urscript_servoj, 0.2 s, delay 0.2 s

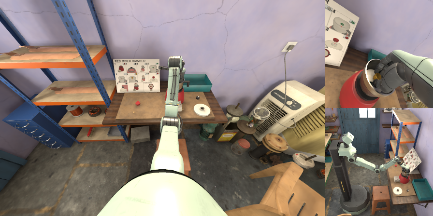R joints 7 55 81 -11 -92 12, 845 -110 200, 12 -4 -99, 91 -39 13, 17, tips 19 38 148, 31 74 150, 8 75 150, -14 50 71. Torso joints 464. Base. Head 0 46. Camera 111 0 665, 69 0 -72, 0 -100 0
servoj([0.1161, 0.9574, 1.4059, -0.1868, -1.6067, 0.2073])
rq_move(217)
set_thumb([0.019, 0.038, 0.148])
set_index([0.031, 0.074, 0.150])
set_middle([0.008, 0.075, 0.150])
set_ring([-0.014, 0.050, 0.071])
set_torso([0.464])
set_base([0.000, 0.000, 0.0000])
set_head([-0.0014, 0.8026])

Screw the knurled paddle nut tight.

servoj([-0.0157, 1.0695, 1.1477, -0.6538, -1.7143, 0.7622])
rq_move(249)
set_thumb([0.020, 0.042, 0.147])
set_index([0.031, 0.072, 0.149])
set_middle([0.008, 0.072, 0.149])
set_ring([-0.014, 0.051, 0.068])
set_base([0.000, 0.000, -0.0003])
set_head([-0.0039, 0.8026])
